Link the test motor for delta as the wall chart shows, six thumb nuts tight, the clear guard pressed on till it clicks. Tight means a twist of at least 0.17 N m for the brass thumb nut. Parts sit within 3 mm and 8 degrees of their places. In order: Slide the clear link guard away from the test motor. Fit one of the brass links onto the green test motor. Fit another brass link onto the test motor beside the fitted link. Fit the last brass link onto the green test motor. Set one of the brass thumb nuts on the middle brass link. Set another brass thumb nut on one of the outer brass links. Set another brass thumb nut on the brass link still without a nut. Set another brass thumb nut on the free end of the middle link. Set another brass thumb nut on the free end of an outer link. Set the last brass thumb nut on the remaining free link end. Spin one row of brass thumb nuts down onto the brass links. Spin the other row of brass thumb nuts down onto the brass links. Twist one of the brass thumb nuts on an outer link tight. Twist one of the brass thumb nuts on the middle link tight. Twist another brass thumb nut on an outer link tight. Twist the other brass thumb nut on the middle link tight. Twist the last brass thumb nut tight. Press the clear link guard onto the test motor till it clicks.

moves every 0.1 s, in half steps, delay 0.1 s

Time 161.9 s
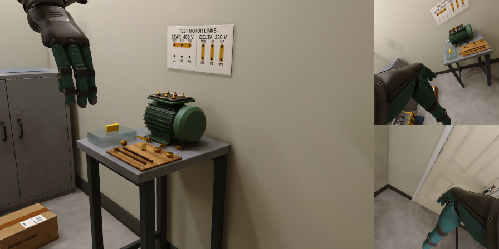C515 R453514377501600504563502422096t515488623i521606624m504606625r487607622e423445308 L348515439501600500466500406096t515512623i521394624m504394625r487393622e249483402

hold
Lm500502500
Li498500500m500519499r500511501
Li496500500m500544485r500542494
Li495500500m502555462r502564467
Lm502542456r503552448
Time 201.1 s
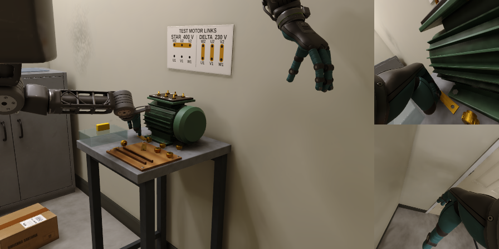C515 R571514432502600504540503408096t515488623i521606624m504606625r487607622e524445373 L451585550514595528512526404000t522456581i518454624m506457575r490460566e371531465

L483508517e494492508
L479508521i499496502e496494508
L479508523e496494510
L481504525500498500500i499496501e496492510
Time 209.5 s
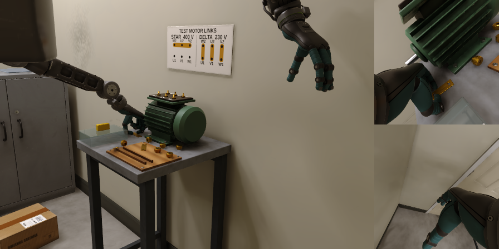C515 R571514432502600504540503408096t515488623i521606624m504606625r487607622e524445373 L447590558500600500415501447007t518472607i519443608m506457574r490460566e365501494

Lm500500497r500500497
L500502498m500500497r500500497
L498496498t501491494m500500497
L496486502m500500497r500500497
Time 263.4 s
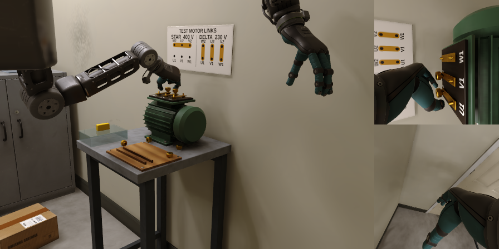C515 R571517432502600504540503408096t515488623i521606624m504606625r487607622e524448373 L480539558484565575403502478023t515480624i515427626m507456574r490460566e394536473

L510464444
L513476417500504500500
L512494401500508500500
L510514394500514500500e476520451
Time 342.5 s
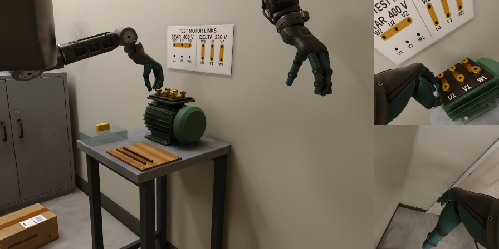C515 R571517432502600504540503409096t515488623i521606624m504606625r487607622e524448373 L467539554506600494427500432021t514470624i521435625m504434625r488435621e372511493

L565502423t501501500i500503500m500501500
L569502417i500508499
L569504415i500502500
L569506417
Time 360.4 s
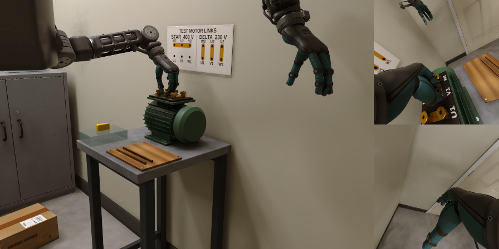C515 R571517432502600504540503408096t515488623i521606624m504606625r487607622e524448373 L480540544501600501418500558008t526464623i524437627m505446624r490457555e393502505

Le529540479
Le523530483
hold
Lt482475489m501503498
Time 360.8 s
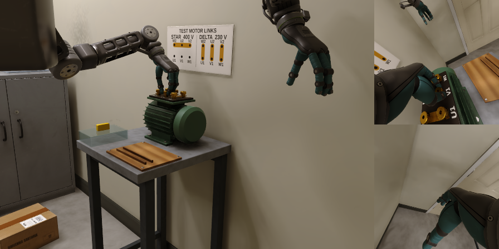C515 R572517432502600504540503408096t515488623i521606624m504606625r487607622e524448373 L480540544501600501418500557008t526465623i524437627m505446623r490457555e399510501

hold
hold
L496498492498492502500t490481493i498516495m500502499
L496498492498480502500t496495499i500505499m500501500
L498496492500470500500t500501500i500499500m500499500
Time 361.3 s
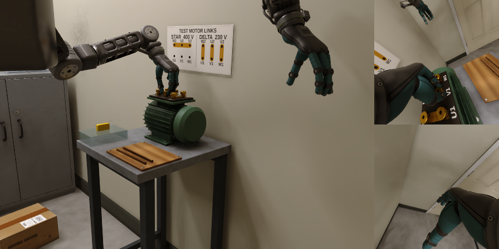C515 R572517432502600504540503408096t515488623i521606624m504606625r487607622e524448373 L480540544500600500417500555009t526465624i524437627m505446624r490457555e398510501

L498494492500464500500t500503500i499496500m500497500
L498484492500456500500t499505499i499494499m500493499r500500501
L500474492498446502500t494511500i499491499m501485500r500502505
L506478488500430502500t492509501i500495499m501485500r500503506
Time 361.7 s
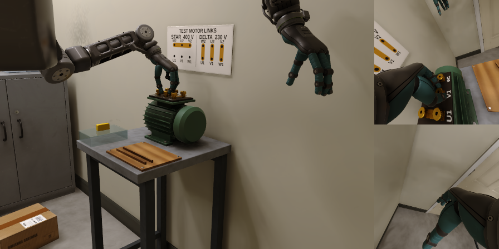C515 R571517432502600504540503408096t515488623i521606624m504606625r487607622e524448373 L480538543501600501405500531016t526468624i523433627m505441625r490457556e392513498

L513488485500416500500t492505501i500498499m501491501r500503507e473530469
L517494479500404500500t495501501i500501500m501498501r500501506e487538464
L521496475500394500500t497499500e505540466
L523498475502388498500i500501500e527538471
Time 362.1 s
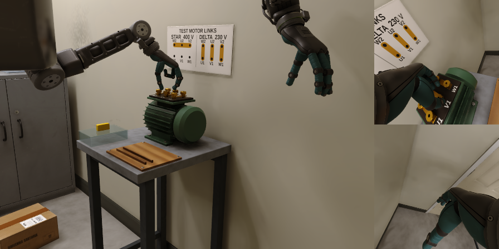C515 R571517432502600504540503408096t515488623i521606624m504606625r487607622e524448373 L482535540499600500404499473033t517477625i523429625m506429625r490460564e387518493

L521502479502388498500m500501500e551536474
L519504481500396498500t499500500
L517506483500410500500
L512514490500432500500
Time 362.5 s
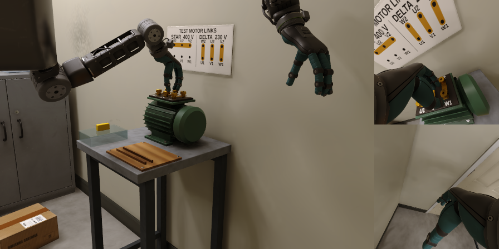C515 R571517432502600504540502408096t515488623i521606624m504606625r487607622e524448373 L486535535500600500452500412031t516476625i523430625m506430625r490460566e397526487

L504524496500452502500
L498522500500474502500
L498512500
hold
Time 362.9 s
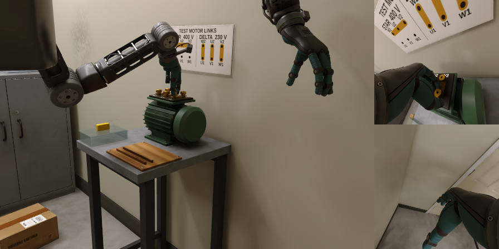C515 R571517432502600504540502408096t515488623i521606624m504606625r487607622e524448373 L488539534500600500488500401032t515476625i523430625m506430625r490460566e406529484

L500502500
hold
hold
Lt500494500i500505500m500505500
hold
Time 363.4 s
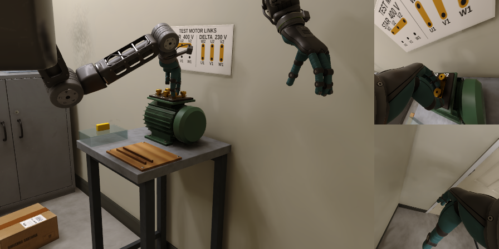C515 R571517432502600504540503408096t515488623i521606624m504606625r487607622e524448373 L488540534500600500488500401031t515476625i523430625m506430625r490460566e405529484

Lt500494500i500505500m500505500
Lt500495500i500505500m500505500
Lt500495500i500505500m500505500
Lt500499500i500505500m500505500
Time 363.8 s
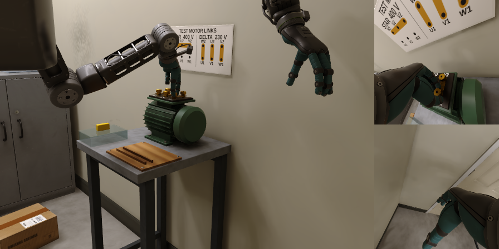C515 R571517432502600504540503408096t515488623i521606624m504606625r487607622e524448373 L488540534500600500488500401018t515470625i523436626m506437625r490460566e405529484

Lt500494498i500503499m500502499
Lt501483494i499507497m500506496r500499498
Lt503473489i498512495m499511494r500500497
Lt503471488i498514495m499513494r500500497
L500498500500508500500r500500497
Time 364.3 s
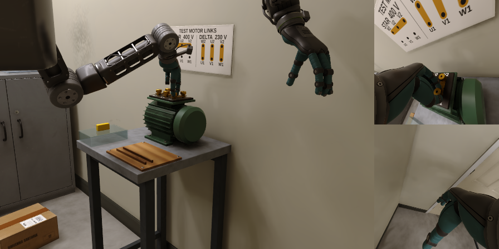C515 R571517432502600504540502408096t515488623i521606624m504606625r487607622e524448373 L488540534500600500488500401014t515467624i524438625m506438625r490460563e405529484

L500498502500544500500t504474489r500500497
L500500502500584500500t504474489
L500498502500604500500r500499497
L502498500500608500500
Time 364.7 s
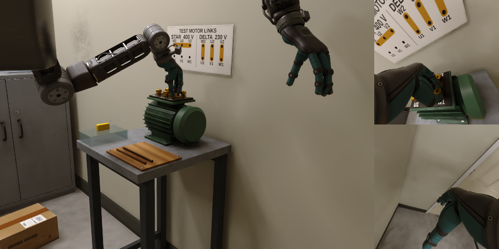C515 R571517432502600504540503408096t515488623i521606624m504606625r487607622e524448373 L487540534499600500449500414011t519466624i524439625m505441624r490460560e398528486

L504498500498610500500t496475490i497514495m501508496r500499497
L504498498498610498500
L504498496498610498500t490476490i498516494m501505497r500499498
L506498494498610500500t487477490
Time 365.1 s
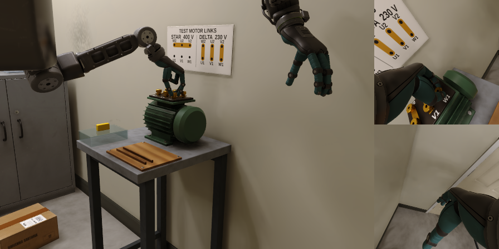C515 R571517432502600504540503409096t515488623i521606624m504606625r487607622e524448373 L487540535499600501403499475008t527463623i523436626m505445623r490458557e387519492

L506498492498610500500t484478490i498518493m501503498r500499499e551468534
L504496490498604500500t482479490i497519493e565474530
L500496496500566500500t481479490i498514495m500506497
L498496504500526500500t492478490m500511495
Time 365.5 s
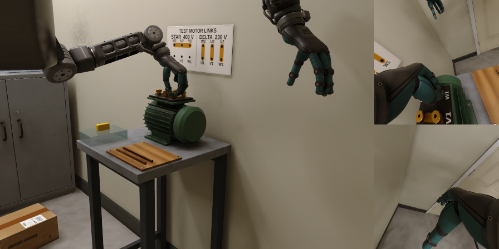C515 R571517431502600503540502408096t515488623i521606624m504606625r487607622e524448373 L488540533500600500412500548004t525461622i523444623m506441624r490457556e396512499

hold
hold
L500496508502488500500t495485494i498506498
L500496508502476500500t494494497i499501499m500506497r500501502
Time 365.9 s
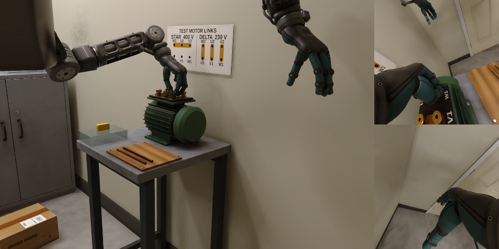C515 R571517431502600504540502408096t515488623i521606624m504606625r487607622e524448373 L488540533500600499414501551000t526455620i524447623m506441624r490457556e398511500

L500494508502466502500t491509502i500492501m500497499r500502506
L500492508500460502500t489521504i501485502m500490501r500501507
L500482508500452500500t488522504i501485502m500490501r500500507
L502474510502444500500t487520502i500490501m500492501r500501505
